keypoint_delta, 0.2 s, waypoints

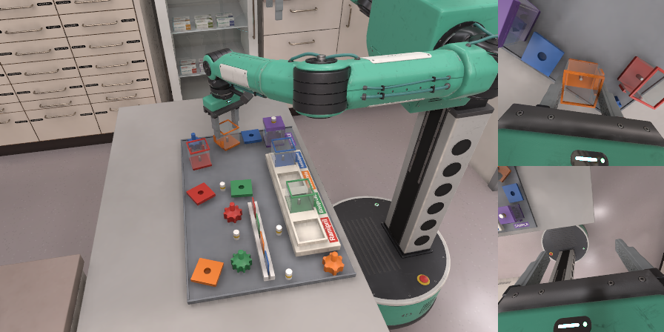R 64 400 1200, 0 100 0, -19 0 98, 110. L -90 650 918, 0 100 0, -79 0 -62, 55. Base. Camera 716, -2 66 75, 100 3 0

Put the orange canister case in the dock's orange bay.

R500500500 L503474498508500503491500496 B500500500
